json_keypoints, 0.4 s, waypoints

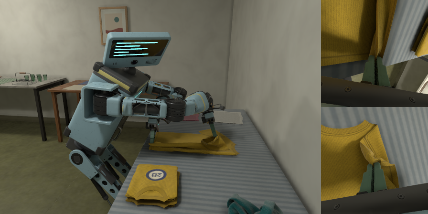R 609 -21 867, 30 -42 -86, -7 -91 42, 2. L 260 -70 824, 0 -61 -79, -1 -79 61, 3. Base. Camera 497 -1236 1388, -15 95 -29, 99 16 -1
{"right": {"points": [572.4, 28.5, 970.3, 609.6, -11.3, 862.8, 608.0, -31.5, 872.0]}, "left": {"points": [260.0, 2.9, 919.2, 260.1, -79.3, 830.9, 260.2, -60.6, 816.7]}, "base": [0.0, 0.0, 0.000]}

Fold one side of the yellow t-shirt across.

{"right": {"points": [569.8, 59.1, 933.7, 609.7, 11.6, 830.6, 608.0, -6.0, 840.0]}, "left": {"points": [259.7, 19.1, 904.5, 259.7, -70.1, 823.5, 259.8, -54.8, 809.4]}}
